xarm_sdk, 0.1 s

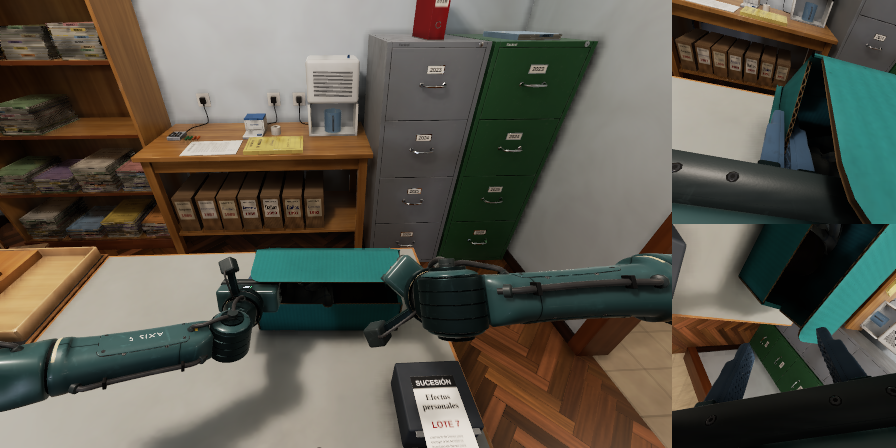R 453 -146 214, 71 -7 -70, 53 72 46, 67. L 594 136 131, 96 -5 -28, -5 -100 0, 2. Base. Head -3 36. Camera 116 -5 596, 81 -4 -58, -5 -100 0
right.set_servo_cartesian([453.2, -146.2, 213.6, 146.9, 32.9, 124.1])
right.set_gripper_position(518)
left.set_servo_cartesian([594.3, 136.2, 130.9, 179.2, -73.5, -2.1])
left.set_gripper_position(18)
base.move(0.0, 0.0, 0.0)
head.move(-2.9, 35.6)

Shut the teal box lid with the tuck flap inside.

right.set_servo_cartesian([459.7, -133.7, 219.4, 148.1, 24.9, 119.7])
right.set_gripper_position(565)
left.set_servo_cartesian([595.4, 137.9, 126.7, 179.1, -72.4, -1.6])
left.set_gripper_position(0)
base.move(0.1, -0.1, 0.0)
